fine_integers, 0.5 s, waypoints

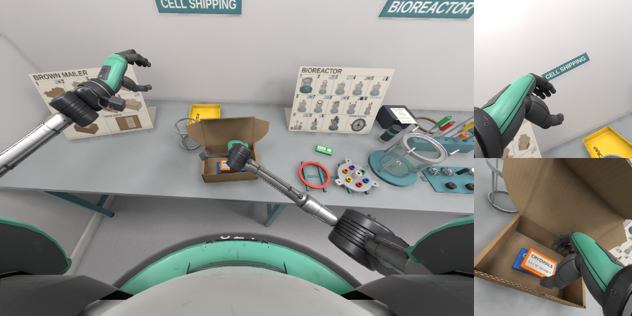R 450 19 74, 7 6 -100, 100 0 7, 72, tips 15 3 124, 21 90 126, 4 90 125, -13 91 121, -27 92 108. L 583 288 355, 74 -32 -59, -61 6 -79, 50, tips 15 -15 124, 21 -79 125, 4 -80 125, -12 -80 121, -28 -82 109. Base. Head 0 54. Camera 85 0 625, 56 0 -83, 0 -100 0
44978,1929,7440,22171,22131,1409,7167,1531,340,12447,2120,9046,12553,442,8968,12517,-1273,9068,12149,-2746,9233,10809,58314,28753,35535,-15508,19371,-11075,4981,1494,-1457,12444,2101,-7924,12549,375,-7952,12524,-1216,-8009,12140,-2774,-8154,10938,0,0,0,-3,9482

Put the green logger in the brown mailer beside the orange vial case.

44949,1945,11635,22164,22153,1381,7181,1537,356,12450,2116,9066,12551,446,8988,12519,-1267,9033,12141,-2735,9241,10836,58315,28750,35540,-15510,19370,-11073,4970,1499,-1451,12445,2095,-7896,12544,378,-7957,12519,-1213,-8026,12142,-2767,-8172,10935,-3,-8,0,-7,9481
